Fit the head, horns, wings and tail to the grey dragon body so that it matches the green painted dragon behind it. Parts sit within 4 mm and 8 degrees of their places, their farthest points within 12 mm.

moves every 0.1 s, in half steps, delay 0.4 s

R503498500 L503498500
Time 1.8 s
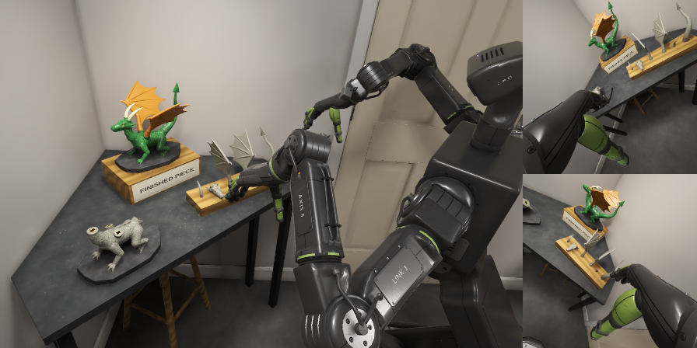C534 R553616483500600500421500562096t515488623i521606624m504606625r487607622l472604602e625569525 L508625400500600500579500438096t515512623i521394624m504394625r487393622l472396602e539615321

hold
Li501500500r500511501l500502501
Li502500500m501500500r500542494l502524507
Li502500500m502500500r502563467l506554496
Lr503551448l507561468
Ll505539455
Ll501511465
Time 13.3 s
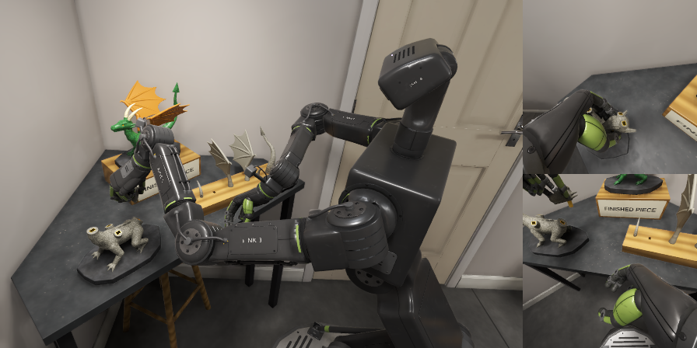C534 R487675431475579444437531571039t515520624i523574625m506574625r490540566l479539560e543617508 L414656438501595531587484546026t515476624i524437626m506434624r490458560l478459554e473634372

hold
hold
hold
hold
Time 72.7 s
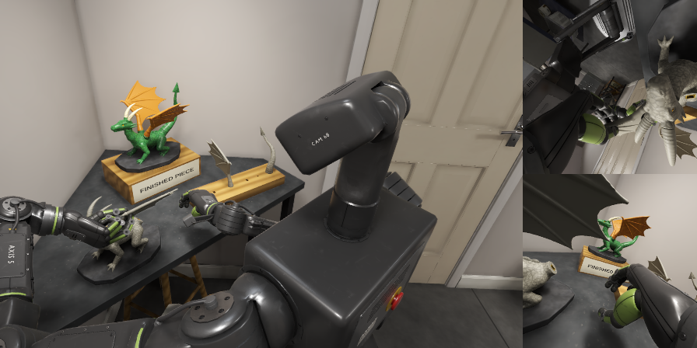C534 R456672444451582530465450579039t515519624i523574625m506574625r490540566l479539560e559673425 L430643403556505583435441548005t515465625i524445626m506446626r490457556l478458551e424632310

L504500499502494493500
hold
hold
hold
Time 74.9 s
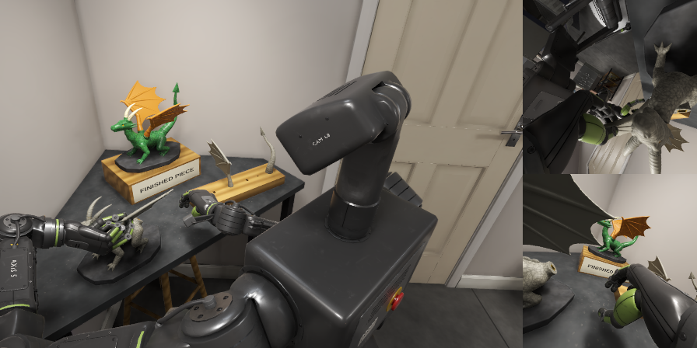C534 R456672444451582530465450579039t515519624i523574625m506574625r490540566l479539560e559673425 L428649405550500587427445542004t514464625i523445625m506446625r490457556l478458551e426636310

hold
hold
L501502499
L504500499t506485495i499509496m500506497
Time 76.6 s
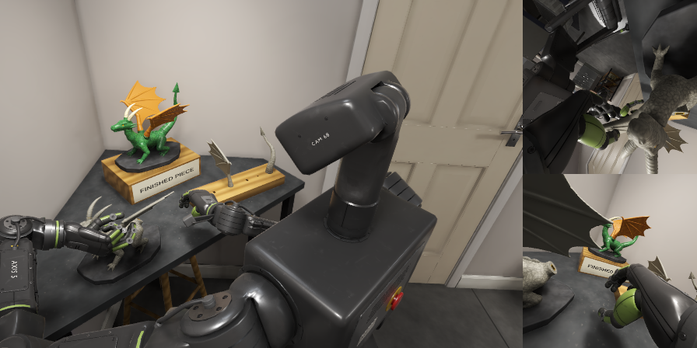C534 R456672443452583529464451580039t515519624i523574625m506574625r490540566l479539560e559673424 L428650404550500587427445542022t515471625i524435625m506435625r490459562l478460557e426636309

R516488467488494492500 L491490436i500499500
R511492479 L503468425
L517448420502500496500l500501501
L531442430505504485500
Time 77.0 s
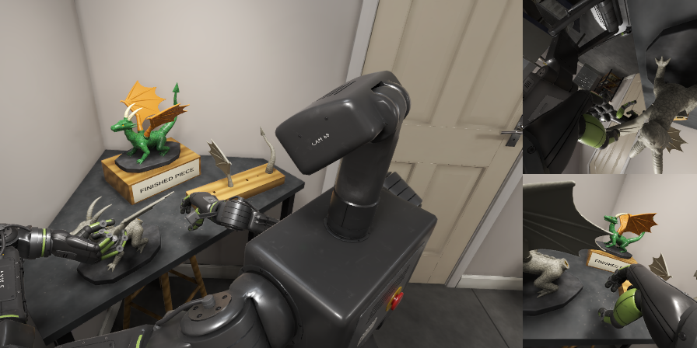C534 R460669434456588517457463582039t515519624i523574625m506574625r490540566l479539560e557674423 L424650396550499587428445541023t515472625i524435625m506434625r490459565l478460559e426636303

L537450445509508474500
L536458462510510467500
L533466474509510465500
L530472476509510465500
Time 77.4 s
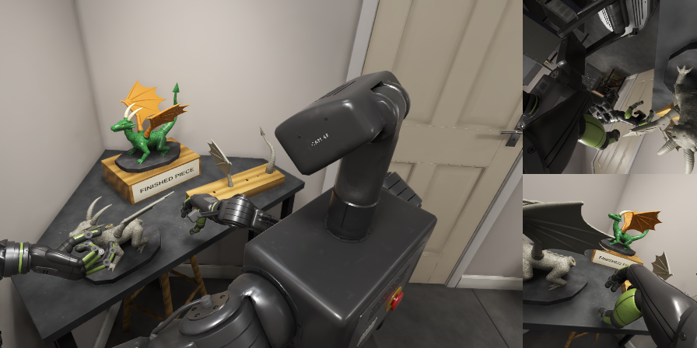C534 R461668431458590514455466582039t515519624i523574625m506574625r490540566l479539560e556674422 L426641379550496587425448541023t515472625i524434625m506434625r490459566l479461560e427632287

L527472476508510464500
L523476474508510464500
L518478476508510464500
L516482475506508465500
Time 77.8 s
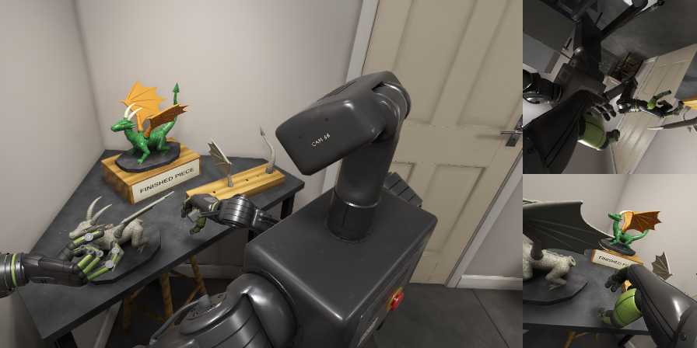C534 R461669431458590514455466582039t515519624i523574625m506574625r490540566l479539560e556674422 L433633372552478582417465543023t515472625i524434625m506434625r490459566l479461560e429634282

L513484475506508465500
L508488476506510465500
L507492478505510463500
L504496480505510463500e510514496
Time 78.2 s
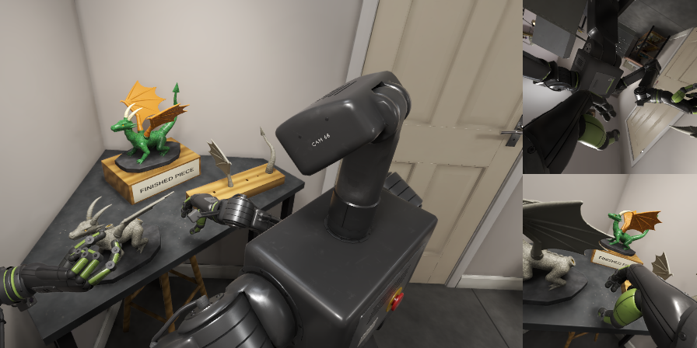C534 R461669431458590514455466582039t515519624i523574625m506574625r490540566l479539560e556674422 L436628367549460578413487548023t515472625i524434625m506434625r490459566l479461560e432637279

L502498485503510465500
L501502489503510465500
L502506496503510465500
L503506503503510465500
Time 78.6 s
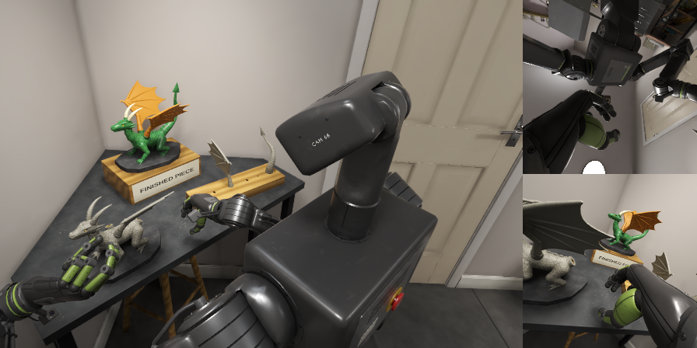C534 R461669431458590514455466582039t515519624i523574625m506574625r490540566l479539560e556674422 L436626361541446573416509553023t515472625i524434625m506434625r490459566l479461560e434640277

L504504507503510465500
L502504509503510465500
L502504511503510465500
L501504513502510463500
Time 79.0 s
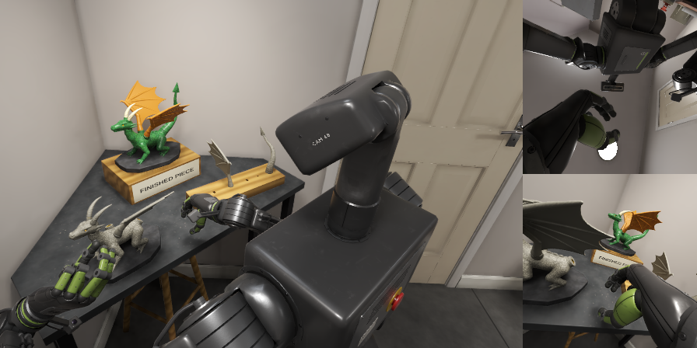C534 R461669431458590514455466582039t515519624i523574625m506574625r490540566l479539560e556674422 L436627360530435569425529560023t515472625i524434625m506434625r490459566l479461560e437645279

L501502513502510466500
L502502509501506480500
L503500503502502493500
hold
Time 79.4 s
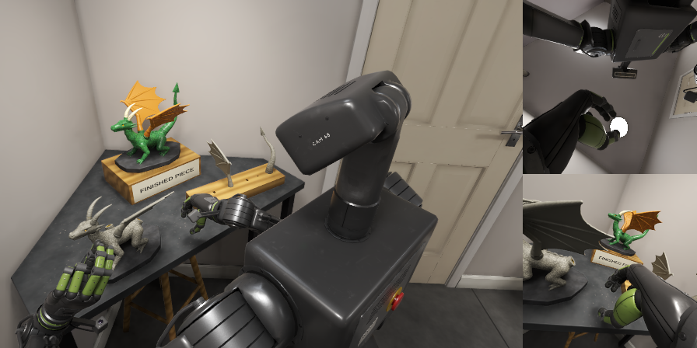C534 R461669431458590514455466582039t515519624i523574625m506574625r490540566l479539560e556674422 L435627362516427567441547566023t515472625i524434625m506434625r490459566l479461560e440652282

hold
L501500507501504486500
L499504514502510472500
L499506517501512465500
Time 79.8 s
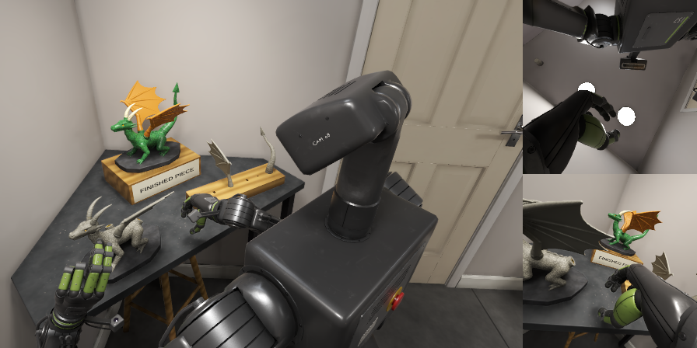C534 R461669431458590514455466582039t515519624i523574625m506574625r490540566l479539560e556674422 L435628363511425565447551568023t515472625i524434625m506434625r490459566l479461560e441654283

L499506517502510463500
L498508515503510465500
L498508515503512465500
L498510518501510465500e515518511
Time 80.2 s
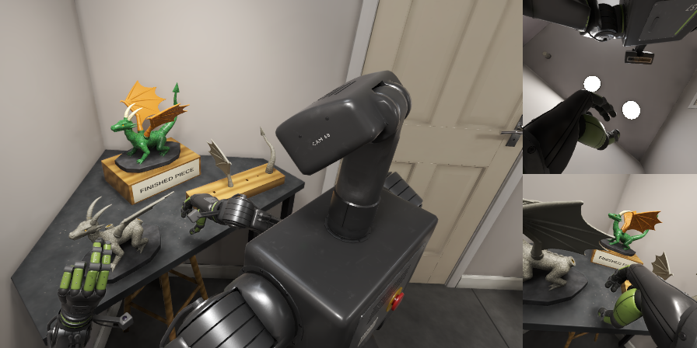C534 R461669431458590514455466582039t515519624i523574625m506574625r490540566l479539560e556674422 L434629365502424565461559571023t515472625i524434625m506434625r490459566l479461560e444658285

L498510518501510465500
L499512517502510463500
L499514517503510465500
L499514520503510465500
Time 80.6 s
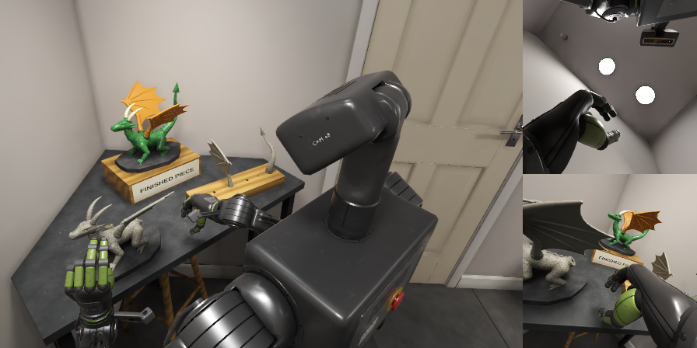C534 R461669431458590514455466582039t515519624i523574625m506574625r490540566l479539560e556674422 L432631369487424564483565574023t515472625i524434625m506434625r490459566l479461560e448663288

L499514520502512463500
L499516520501512465500
L500516518502510466500
L502518520503510465500
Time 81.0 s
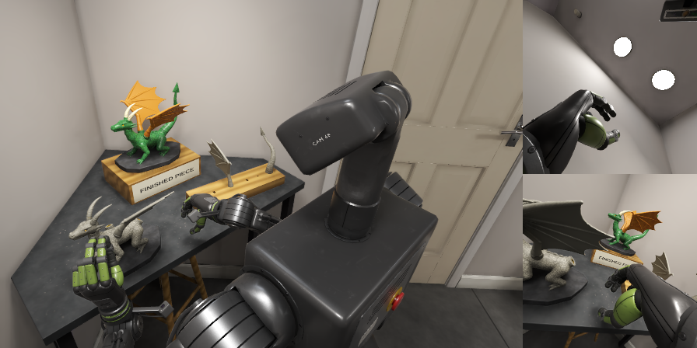C534 R461669431458590514455466582039t515519624i523574625m506574625r490540566l479539560e556674422 L430634373472429564507565575023t515472625i524434625m506434625r490459566l479461560e453667290

L503520521502512463500
L505520520501512465500
L505520520501510465500e518512508
L506520522503510465500
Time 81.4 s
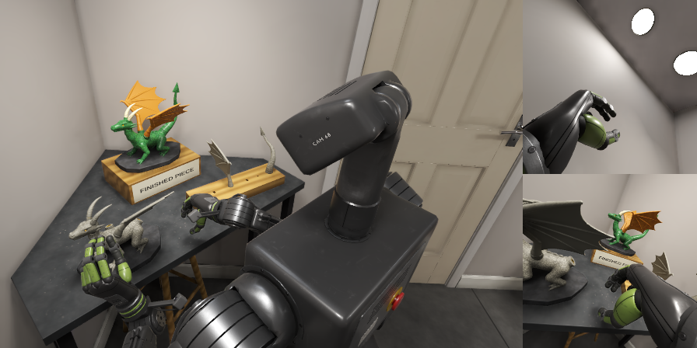C534 R461669431458590514455466582039t515519624i523574625m506574625r490540566l479539560e556674422 L429638377460437566530559575023t515472625i524434625m506434625r490459566l479461560e458671292

L506522522503510465500
L506522522502512463500
L507520520501512465500
L512522522502512466500
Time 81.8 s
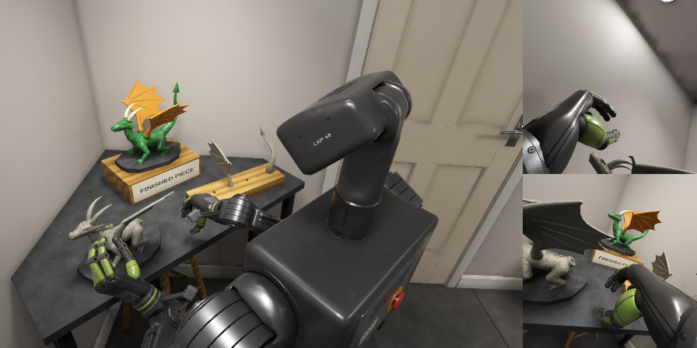C534 R461669431458590514455466582039t515519624i523574625m506574625r490540566l479539560e556674422 L429643382450448569550548572023t515472625i524434625m506434625r490459566l479461560e462674294

L512524522503510465500
L513524523503510465500
L513522523502512466500
L516524524502512466500
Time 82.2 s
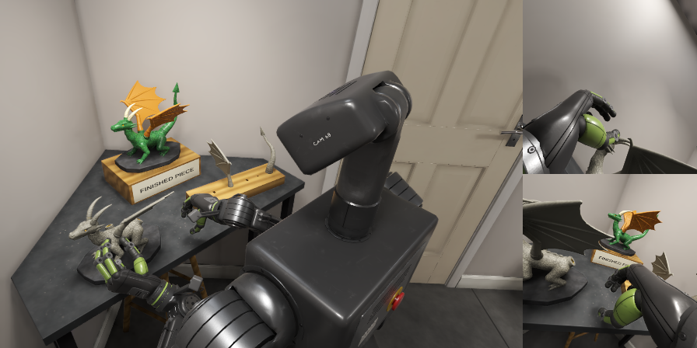C534 R461669431458590514455466582039t515519624i523574625m506574625r490540566l479539560e556674422 L430649387444461573567531567023t515472625i524434625m506434625r490459566l479461560e468677295

L517524525503512465500e519508512
L520524528502512463500e520508517
L522524534502512466500e523508523
L525522540502510472500e524508530
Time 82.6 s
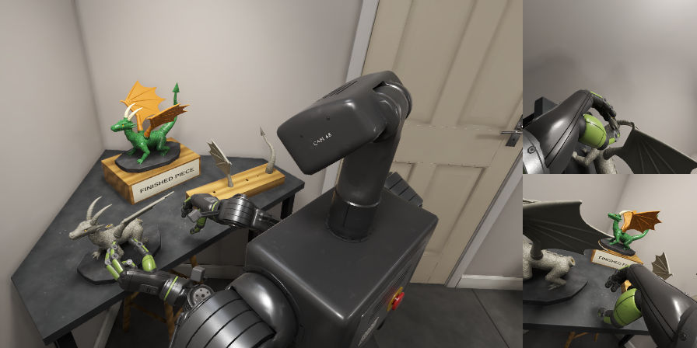C534 R461669431458590514455466582039t515519624i523574625m506574625r490540566l479539560e556674422 L433655392442475578578511562023t515472625i524434625m506434625r490459566l479461560e474680298

L523518541501506480500e519508534
L515510526501504489500
hold
L501498499
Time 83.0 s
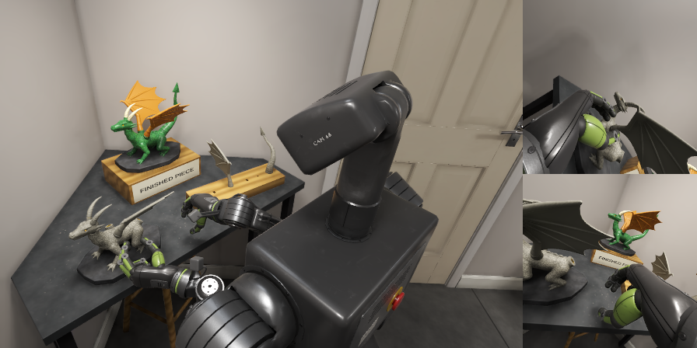C534 R461669431458590514455466582039t515519624i523574625m506574625r490540566l479539560e556674422 L437661400444487582583489555023t515472625i524434625m506434625r490459566l479461560e479681303

hold
hold
hold
L499498499
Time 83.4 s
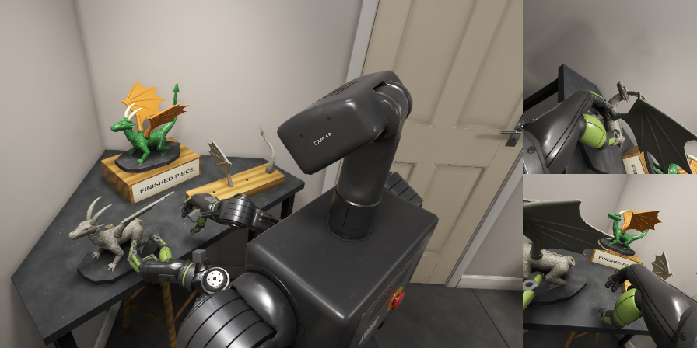C534 R461669431458590514455466582039t515519624i523574625m506574625r490540566l479539560e556674422 L439663403445490583583485553023t515472625i524434625m506434625r490459566l479461560e480682306

hold
L500498497
hold
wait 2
B500498500
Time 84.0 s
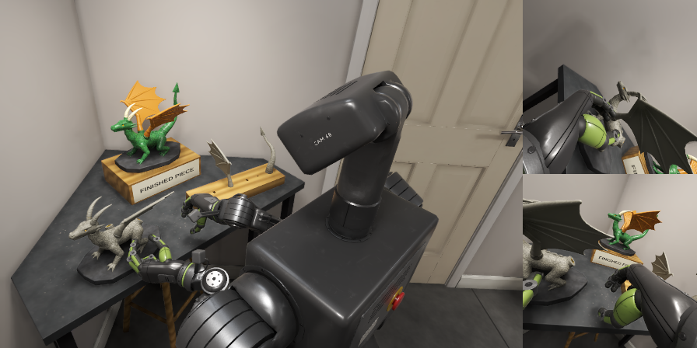C534 R461669431458590514455466582039t515519624i523574625m506574625r490540566l479539560e556674422 L439663403445490583583485553023t515472625i524434625m506434625r490459566l479461560e480682305

B500492500
B500483500
L505498503 B500473500
B500463500
B500456501
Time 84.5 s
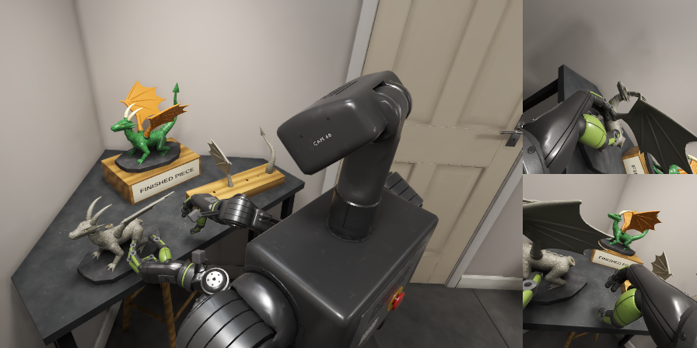C534 R462669431458590514455466582039t515519624i523574625m506574625r490540566l479539560e557674423 L439663403445490583583485553023t515472625i524434625m506434625r490459566l479461560e481682306

R504498502 B500450501
B501444500
B501440500
B500437501
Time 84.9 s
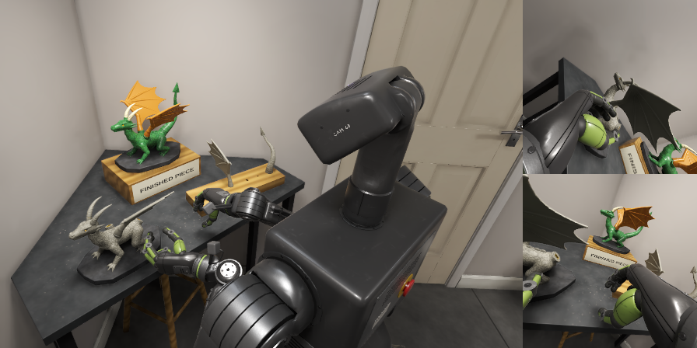C534 R472669442458590514455466582039t515519624i523574625m506574625r490540566l479539560e567674434 L450663414445490583583485553023t515472625i524434625m506434625r490459566l479461560e491682317

B500434501
B500433500
B500434500
B500436500
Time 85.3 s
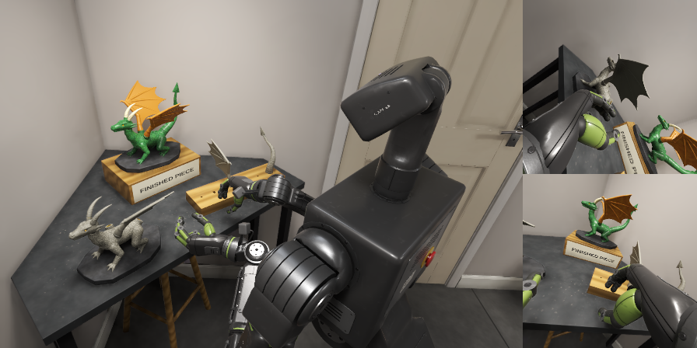C534 R489669461458590514455466582039t515519624i523574625m506574625r490540566l479539560e584674452 L467663433445490583583485554023t515472625i524434625m506434625r490459566l479461560e508682335

B501439500
B501444500
B500450501
B500455501
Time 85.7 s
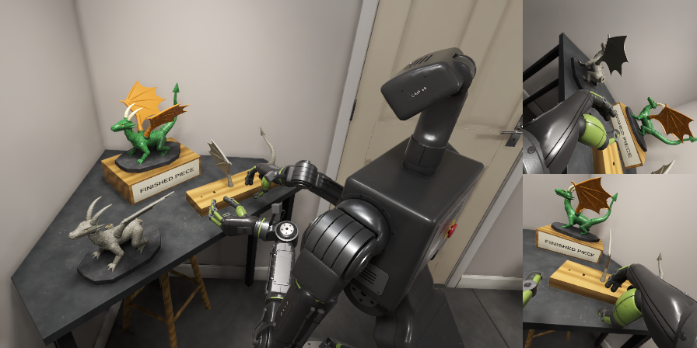C534 R509669482458590514455466582039t515519624i523574625m506574625r490540566l479539560e604674473 L487663453445490583583485554023t515472625i524434625m506434625r490459566l479461560e528682356

B500463500
B500473500
B500482500
B500490500
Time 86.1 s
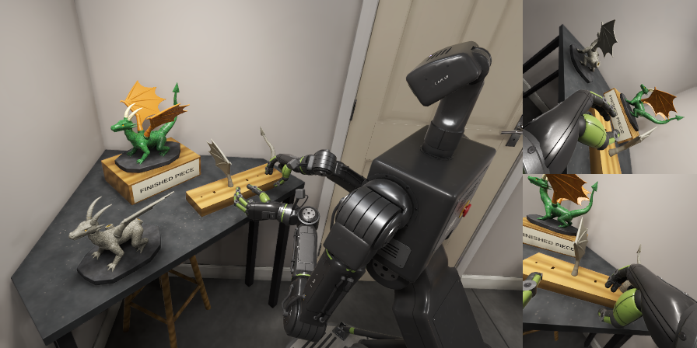C534 R524669498458590514454466582039t515519624i523574625m506574625r490540566l479539560e619674489 L502663470445490583583485554023t515472625i524434625m506434625r490459566l479461560e543682372

hold
hold
hold
hold
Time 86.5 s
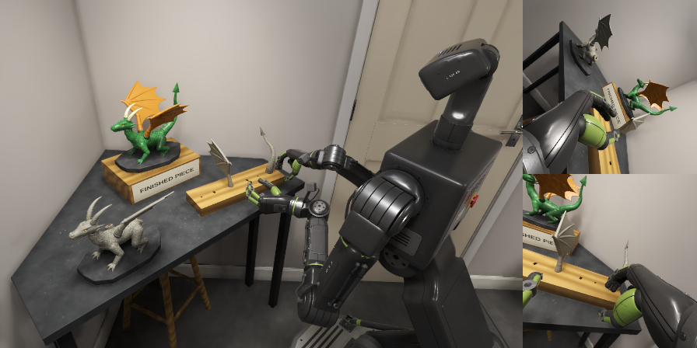C534 R530669504458590514455466582039t515519624i523574625m506574625r490540566l479539560e625674495 L508663476445490583583485554023t515472625i524434625m506434625r490459566l479461560e549682378

R503496500 L499498501
R503482500 L478500509
R501466499 L454504517
R499450499 L433504536501500499500
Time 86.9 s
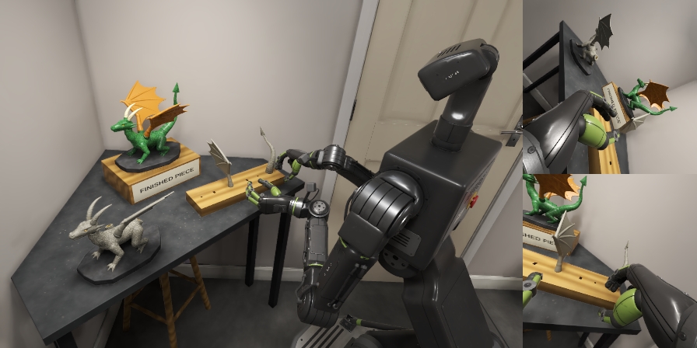C534 R530669504458590514455466582039t515519624i523574625m506574625r490540566l479539560e625674496 L508663476445490583583485554023t515472625i524434625m506434625r490459566l479461560e549682378

R499444499 L426502550
R501446499 L439496552501500499500e466486552
R504456499 L459494544
R503472497 L482494524
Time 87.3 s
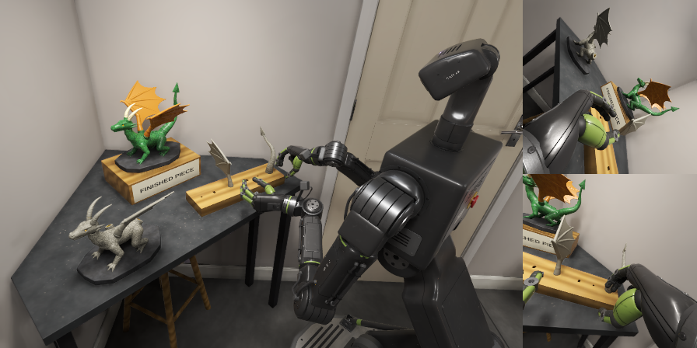C534 R530663504458590514455466582039t515519624i523574625m506574625r490540566l479539560e621672496 L499664480445490583583485554023t515472625i524434625m506434625r490459566l479461560e545681382

hold
hold
hold
hold
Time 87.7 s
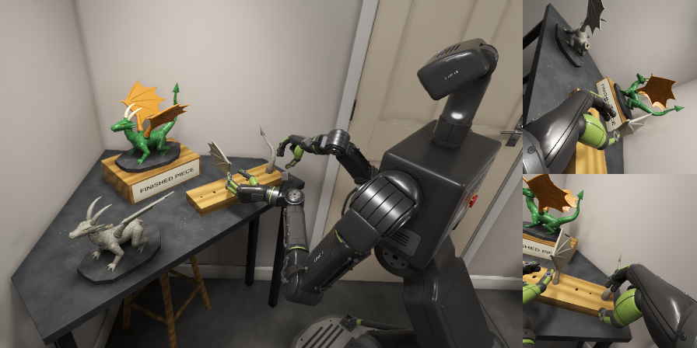C534 R530654504458590514455466582039t515519624i523574625m506574625r490540566l479539560e615670497 L489664490445489583583484553023t515472625i524434625m506434625r490459566l479461560e540679391

hold
hold
R501500499
hold
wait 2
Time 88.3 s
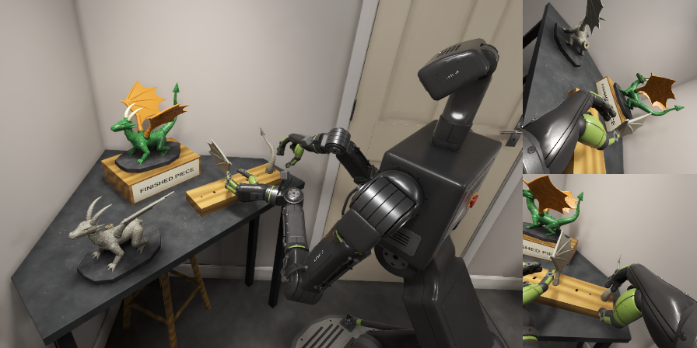C534 R530654504458590514455466582039t515519624i523574625m506574625r490540566l479539560e615670497 L489664490445490583583484553023t515472625i524434625m506434625r490459566l479461560e540679391

L489494518501500501500
L477492534t500499500
R500498500 L474492540t501494499i500502500m500502500l500500499
L478494533t500498500
L488494519t501494498i499503499m500503499
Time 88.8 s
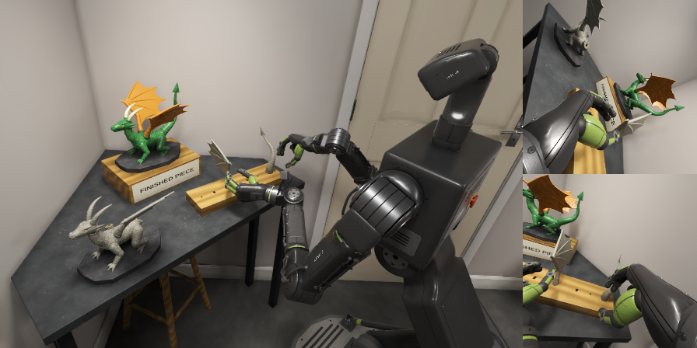C534 R530654504458590514455466582039t515519624i523574625m506574625r490540566l479539560e615670497 L489664490445490583583484553023t515472625i524434625m506434625r490459566l479461560e540678392

Lt500501500i500501500m500501500l501500500
hold
Lt499499501i500503501m500503501
Li500504500m500504500
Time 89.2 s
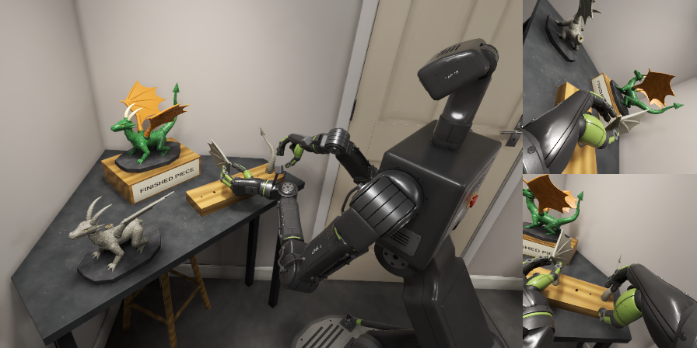C534 R529654504458590514455466582039t515519624i523574625m506574625r490540566l479539560e615670497 L484662498445489583583485553018t515469624i524436625m506436625r490459566l478461559e538676399

Lt500496500i500506500m500505500
Lt500495500i500506500m500505500
Li500505500m500505500
Lt500501500i500506500m500501500
